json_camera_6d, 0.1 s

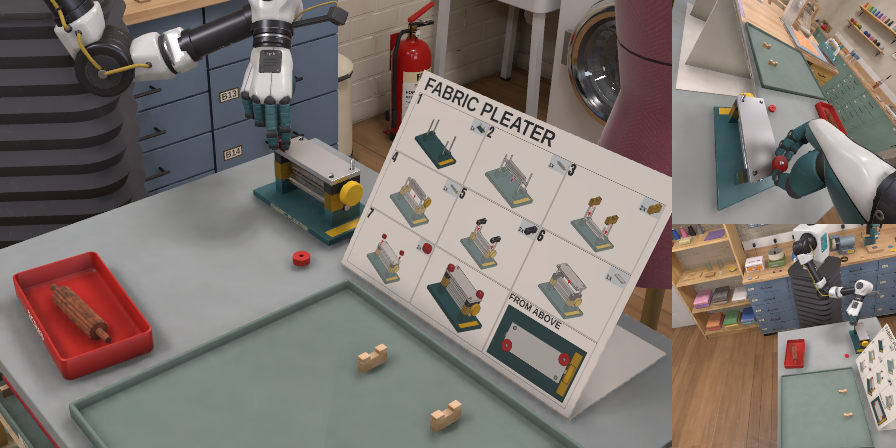R -86 -136 1517, 1 85 52, -5 52 -85, 17, tips 14 30 124, 24 62 125, 6 63 125, -10 43 56, -22 42 51. Base. Camera 786, 0 -85 -52
{"arm": {"position": [-0.086, -0.136, 1.517], "rotation": [0.999, 0.022, -0.050, -0.054, 0.521, -0.852], "gripper": 0.017, "thumb": [0.014, 0.030, 0.124], "index": [0.024, 0.062, 0.125], "middle": [0.006, 0.063, 0.125], "ring": [-0.010, 0.043, 0.056], "little": [-0.022, 0.042, 0.051]}, "base": [0.000, 0.000, 0.000]}

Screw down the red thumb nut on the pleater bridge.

{"arm": {"position": [-0.086, -0.136, 1.517], "rotation": [0.996, 0.044, -0.072, -0.084, 0.517, -0.852], "gripper": 0.003, "thumb": [0.015, 0.037, 0.122], "index": [0.024, 0.059, 0.124], "middle": [0.006, 0.060, 0.124], "ring": [-0.011, 0.043, 0.056], "little": [-0.022, 0.042, 0.051]}, "base": [0.000, 0.000, 0.000]}
